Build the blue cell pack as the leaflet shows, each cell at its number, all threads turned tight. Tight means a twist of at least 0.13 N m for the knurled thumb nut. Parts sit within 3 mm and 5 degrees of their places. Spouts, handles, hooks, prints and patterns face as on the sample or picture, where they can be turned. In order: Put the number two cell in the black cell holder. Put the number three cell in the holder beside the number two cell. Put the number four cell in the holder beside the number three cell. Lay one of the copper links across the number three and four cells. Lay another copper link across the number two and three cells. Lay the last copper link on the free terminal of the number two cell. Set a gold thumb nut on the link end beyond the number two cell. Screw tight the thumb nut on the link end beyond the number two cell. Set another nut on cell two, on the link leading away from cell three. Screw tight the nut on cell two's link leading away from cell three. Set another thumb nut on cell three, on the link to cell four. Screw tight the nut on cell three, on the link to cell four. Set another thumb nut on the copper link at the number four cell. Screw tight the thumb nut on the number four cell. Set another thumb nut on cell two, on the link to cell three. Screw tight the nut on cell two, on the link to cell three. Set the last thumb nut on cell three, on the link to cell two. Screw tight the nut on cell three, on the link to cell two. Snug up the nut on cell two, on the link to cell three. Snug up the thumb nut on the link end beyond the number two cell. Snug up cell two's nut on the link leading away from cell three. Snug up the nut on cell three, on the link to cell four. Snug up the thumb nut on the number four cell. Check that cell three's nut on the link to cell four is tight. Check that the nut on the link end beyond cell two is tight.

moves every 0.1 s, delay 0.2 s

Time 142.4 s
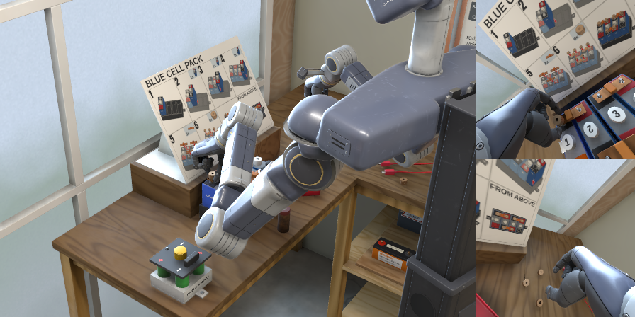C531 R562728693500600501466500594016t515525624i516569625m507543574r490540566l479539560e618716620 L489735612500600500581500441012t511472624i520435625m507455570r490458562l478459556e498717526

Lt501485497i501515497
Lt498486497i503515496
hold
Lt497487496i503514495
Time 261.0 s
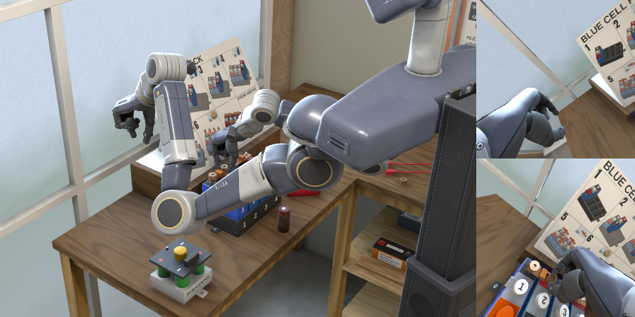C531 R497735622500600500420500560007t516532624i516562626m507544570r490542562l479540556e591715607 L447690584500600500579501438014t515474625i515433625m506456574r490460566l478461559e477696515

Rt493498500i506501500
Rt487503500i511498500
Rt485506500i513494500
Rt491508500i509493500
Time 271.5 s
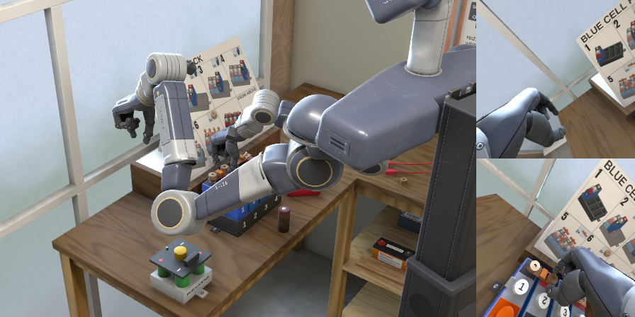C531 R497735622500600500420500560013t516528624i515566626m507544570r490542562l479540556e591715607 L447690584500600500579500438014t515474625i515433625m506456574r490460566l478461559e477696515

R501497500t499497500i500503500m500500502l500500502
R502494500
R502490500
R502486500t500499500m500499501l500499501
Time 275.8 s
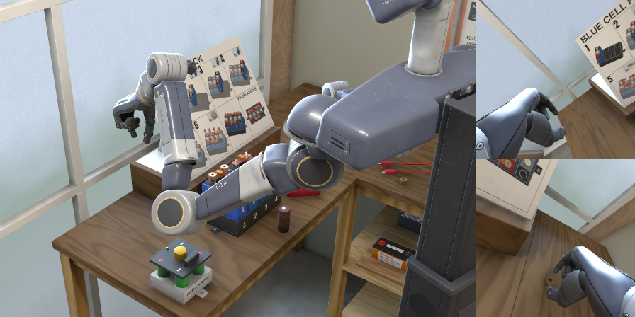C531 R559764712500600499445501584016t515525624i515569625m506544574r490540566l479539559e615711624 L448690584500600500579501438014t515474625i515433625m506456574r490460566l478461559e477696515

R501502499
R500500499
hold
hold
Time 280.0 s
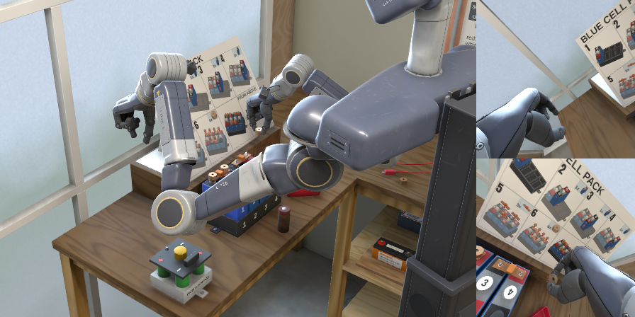C531 R518724653500600500426500567007t516531624i516561626m507545563r490543555l478542551e603714617 L448690584500600500579501438014t515474625i515433625m506456574r490460566l478461559e477696515

R475506462499495501500
R481514471499496501500
R490517483500497500500
R498515493500498500500
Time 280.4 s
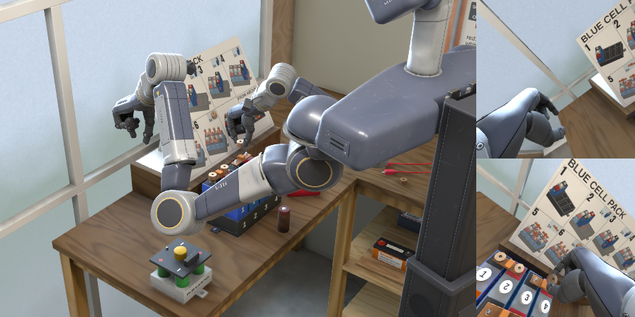C531 R506724635500600500421500561007t516531624i516561626m507545563r490543555l478542551e595713613 L447690584500600500579501438014t515474625i515433625m506456574r490460566l478461559e477696515

R501508499
hold
hold
hold
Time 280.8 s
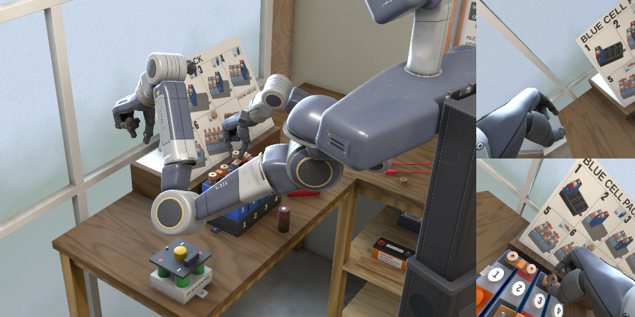C531 R504730632500600500420500559007t516531624i516561626m507545563r490543555l478542551e595715611 L448690584500600500579501438014t515474625i515433625m506456574r490460566l478461559e477696515

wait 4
R501501500
R501503500
R502505500
R502506501
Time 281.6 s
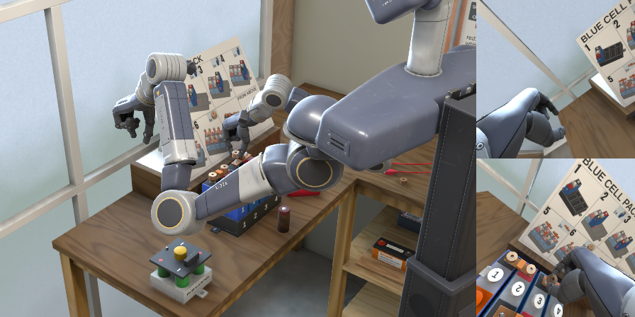C531 R504730632500600500420500560007t516531624i516561626m507545563r490543555l478542551e595715611 L447690584500600500579501438014t515474625i515433625m506456574r490460566l478461559e477696515

R502507501
R501506500
R501505500
R502504500
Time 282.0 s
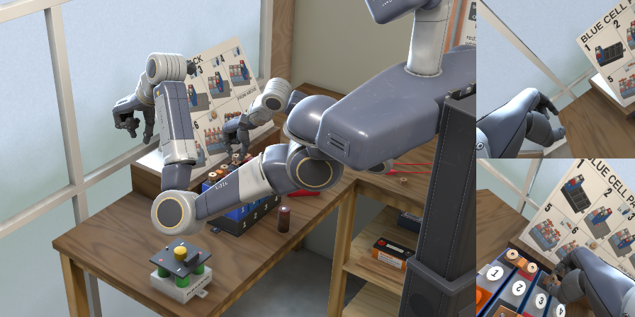C531 R504733633500600500420500559007t516531624i516561626m507545563r490543555l478542551e596716610 L447690584500600500579501438014t515474625i515433625m506456574r490460566l478461559e477696515

R502502500
hold
hold
Rt501506498i501494498m500500501r500500501l500500501
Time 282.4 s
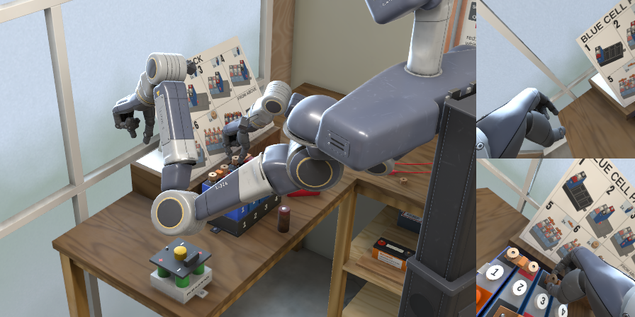C531 R504734633500600500420500559007t516531624i516561626m507545563r490543555l478542551e596716610 L447690584500600500579501438014t515474625i515433625m506456574r490460566l478461559e477696515

Rt500496500i500504500m500500502r500499502l500499502
Rt498495500i501505500m500500503
Rt494497500i506503500m500500503r500499502l501499502
Rt489501500i511499500r500500502
Rt487506500i512495500m500500502l501500502
Rt491507500i508493500r500500502
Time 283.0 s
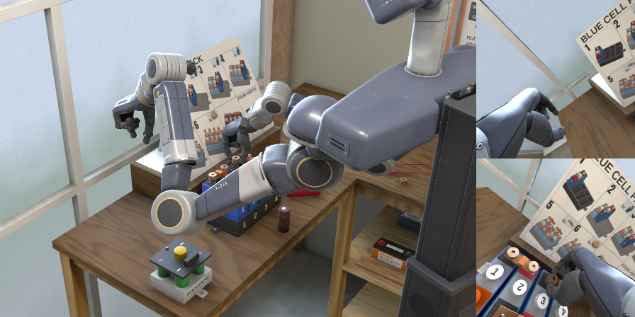C531 R504735633500600500420500560013t514527624i518565626m507545566r490542558l478541553e596716609 L447690584500600500579501438014t515474625i515433625m506456574r490460566l478461559e477696515

Rt499509500i502491499m500500502
Rt506511499i495488498l500500501
Rt510513498i493487496
Rt510507499i494491497
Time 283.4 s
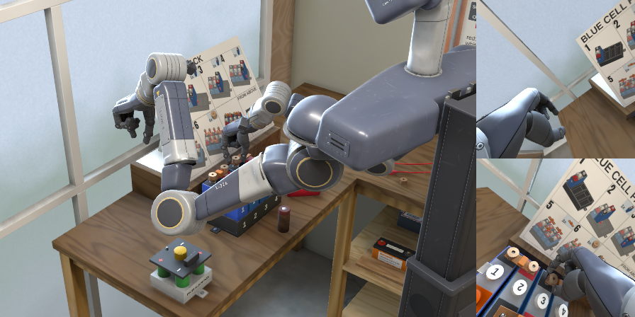C531 R504735633500600500420500559003t502533624i530558626m507545568r490542560l479541555e596716609 L447690584500600500579501438014t515474625i515433625m506456574r490460566l478461559e477696515

Rt510507499r500500501
Rt511507498i495492496
Ri495491496m500500501
Rt511510497i494491496
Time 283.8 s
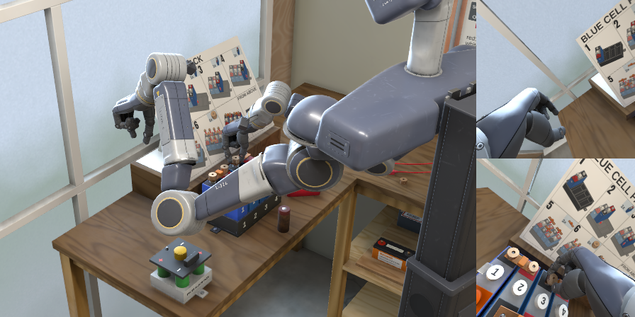C531 R504734633500600500420500559000t506535625i526556626m507545569r490542561l478541555e596716609 L447690584500600500579501438014t515474625i515433625m506456574r490460566l478461559e477696515

Rt511511496
Ri495489496l500500501
Rt509513495
Rt508514496
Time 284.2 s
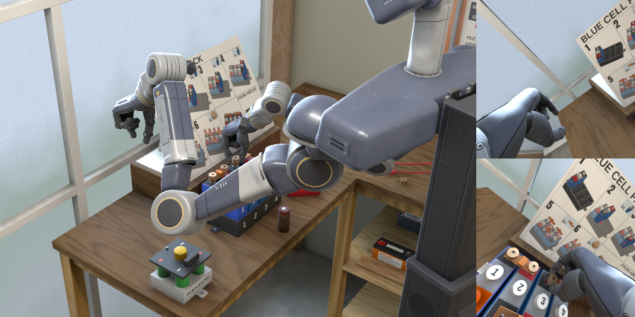C531 R504735633500600500420500559005t510532625i521559626m507545569r490542561l478541555e596716609 L447690584500600500579501438014t515474625i515433625m506456574r490460566l478461559e477696515

Rt503500499i498501499
Rt502496500i498504500
Ri498504499
Rt496497500i503503500
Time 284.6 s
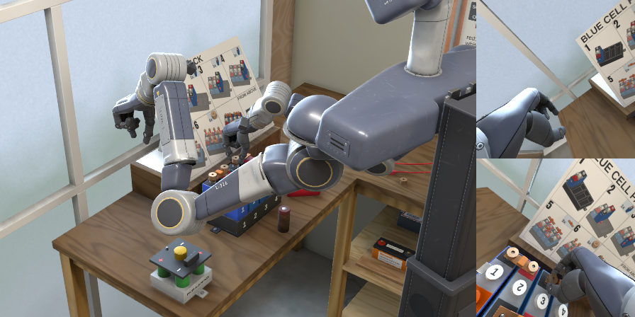C531 R504735633500600500420500560008t516531625i517561626m507545569r490542561l478540556e596716609 L447690584500600500579501438014t515474625i515433625m506456574r490460566l478461559e477696515

Rt490500500i509500500
Rt485504500i513496500
Rt487507500i512494500
Rt495508499i505492499
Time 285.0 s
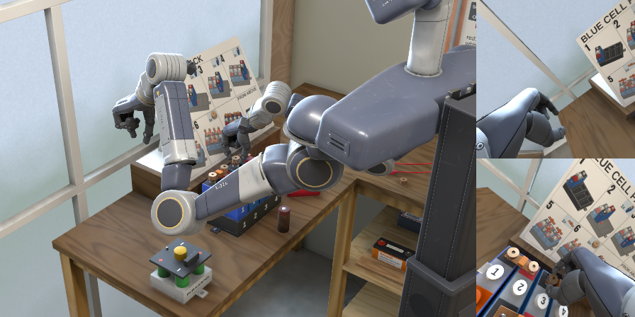C531 R504735633500600500420500559013t513527624i519565626m507545569r490542561l478540556e596716609 L447690584500600500579501438014t515474625i515433625m506456574r490460566l478461559e477696515

Rt504511499i498490498
Rt510513498i494487496
Rt511508499i494490497
hold
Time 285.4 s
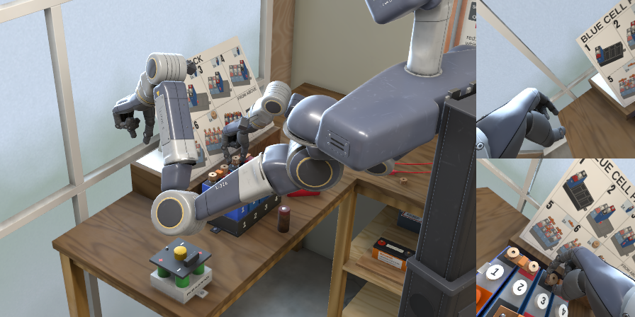C531 R504735633500600500420500559001t503535624i529557625m507545569r490542561l478540556e596716609 L447690584500600500579501438014t515474625i515433625m506456574r490460566l478461559e477696515

Rt510507499i494491497
Rt510508498
Rt511509497i494490496
Rt511510496i494490495
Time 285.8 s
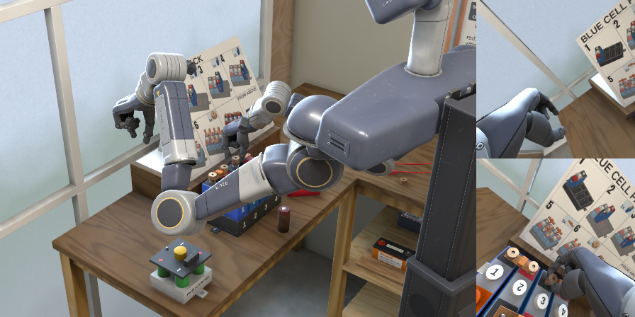C531 R504734633500600500420500560001t506535625i526557626m507545569r490542561l478540556e596716610 L447690584500600500579501438014t515474625i515433625m506456574r490460566l478461559e477696515

Rt512511496
Ri496488495
Rt509514496
Rt503500500i497500500
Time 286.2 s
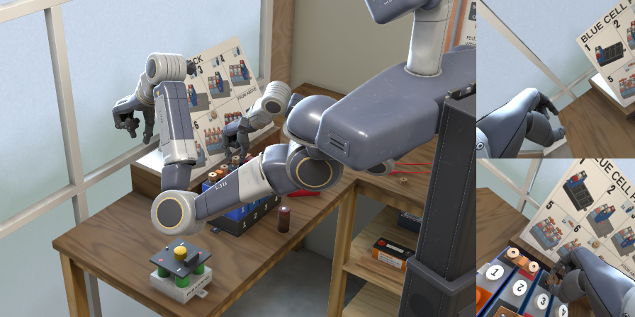C531 R504735633500600500420500559006t511531625i519560626m507545569r490542561l478540556e596716609 L447690584500600500579501438014t515474625i515433625m506456574r490460566l478461559e477696515

Rt502498499i499503500
Rt501496499i499504500
Rt499497500i502503500
Rt492499500i507501500
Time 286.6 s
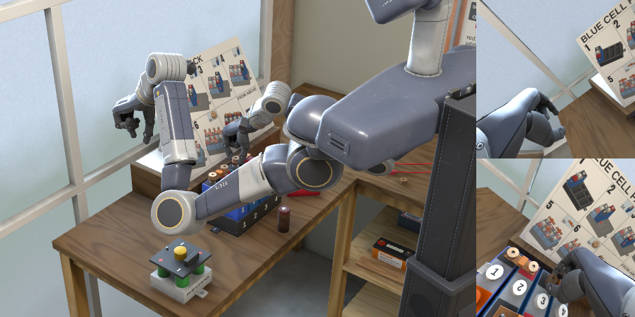C531 R504735633500600500420500559009t517529625i515562626m507545569r490542561l478540556e596716609 L447690584500600500579501438014t515474625i515433625m506456574r490460566l478461559e477696515

Rt487503500i512497500
Rt486506500i513494500
Rt492507500i508493500
Rt500509500i500491499
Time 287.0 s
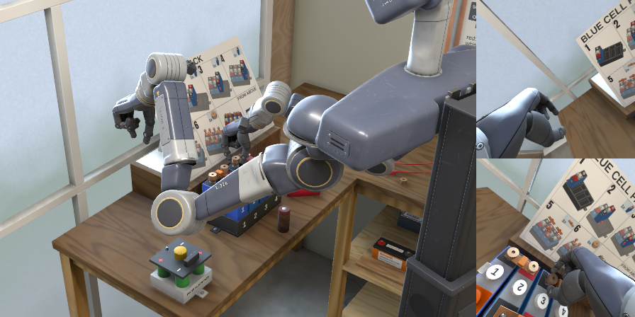C531 R504735633500600500420500559012t510528624i522564626m507545569r490542561l478540556e596716609 L447690584500600500579501438014t515474625i515433625m506456574r490460566l478461559e477696515

Rt507512499i494488497
Rt510513498i493487496
Rt511508499i495491497
Ri495491496
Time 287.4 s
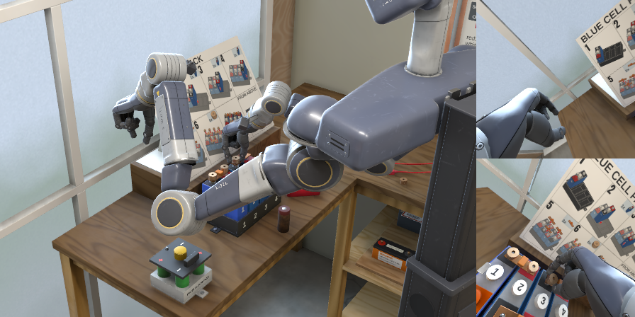C531 R504735633500600500420500559000t504535625i528556626m507545569r490542561l478540556e596716609 L447690584500600500579501438014t515474625i515433625m506456574r490460566l478461559e477696515

Rt511508498i495491496
Rt511509497i494490495
Rt511510496i494490495
Rt512511496
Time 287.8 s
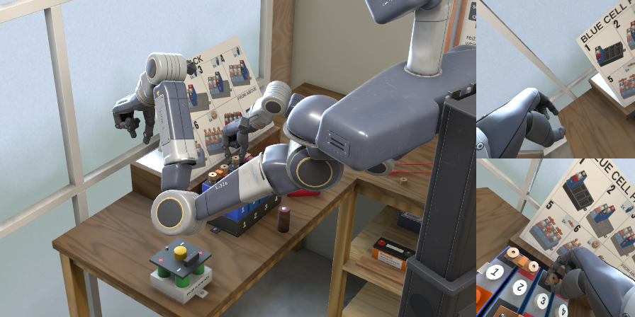C531 R504734633500600500420500559002t506534625i525558626m507545569r490542561l478540556e596716609 L447690584500600500579501438014t515474625i515433625m506456574r490460566l478461559e477696515

Ri496488496
Rt510513496i497488496
Ri498487496
Rt503499499i498501499
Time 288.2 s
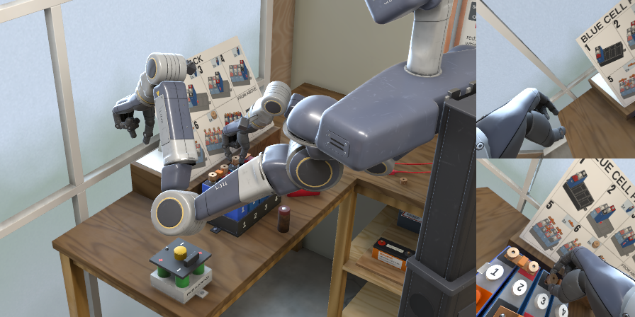C531 R504735633500600500420500559007t512531625i519560626m507545569r490542561l478540556e596716609 L447690584500600500579501438014t515474625i515433625m506456574r490460566l478461559e477696515

Rt501496499i499504499
Rt499496500
Rt494498500i504502500
Rt489501500i510499500
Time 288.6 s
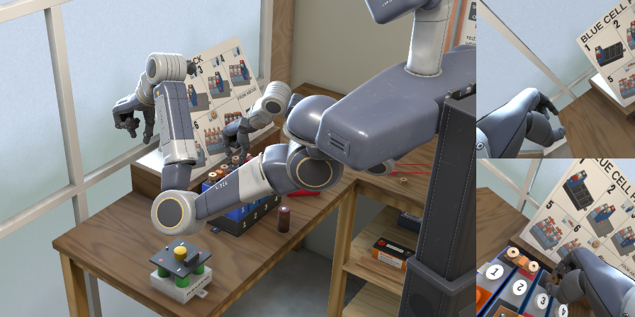C531 R504735633500600500420500559010t517529624i515563626m507545569r490542561l478540556e596716609 L447690584500600500579501438014t515474625i515433625m506456574r490460566l478461559e477696515

Rt486505500i514495501
Rt489507500i511493500
Rt497509500i504492500
Rt505511499i497489498
